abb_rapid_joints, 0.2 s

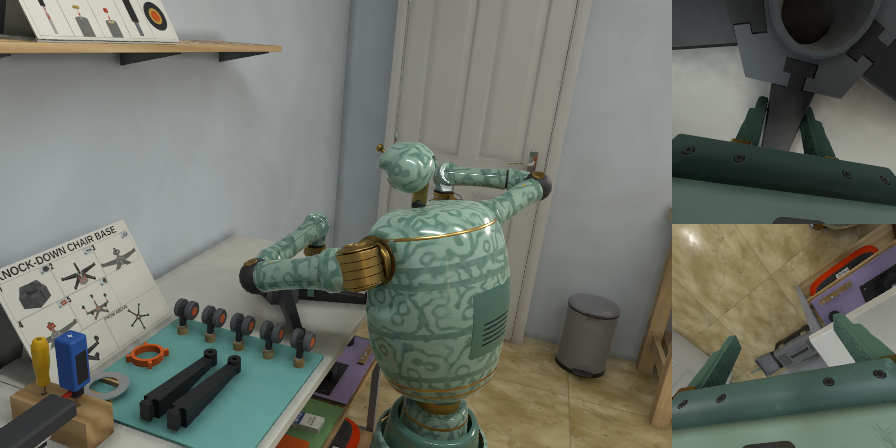R joints 61 113 -37 133 142 -105 60, 328 -429 161, 0 -1 -100, 0 100 -1, 110. L joints 83 18 -73 106 121 -133 -8, 467 40 32, 0 1 -100, 65 -76 -1, 38. Torso joints 189. Base. Camera -636 1159 791, 64 -70 -32, -72 -69 7
T_ROB_R: MoveAbsJ [60.6,113.1,-36.5,133.3,141.5,-104.7,60.5], vmax, fine, tool0;
T_ROB_R: g_MoveTo 110.0;
T_ROB_L: MoveAbsJ [83.1,18.2,-72.9,106.2,120.5,-133.4,-7.7], vmax, fine, tool0;
T_ROB_L: g_MoveTo 38.3;
Set_torso [188.8];
Set_base [0.0,0.0,0.0];

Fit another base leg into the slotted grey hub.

T_ROB_L: MoveAbsJ [83.1,18.0,-72.9,106.1,120.4,-133.3,-7.7], vmax, fine, tool0;
T_ROB_L: g_MoveTo 56.2;
Set_base [-0.1,0.2,0.0];
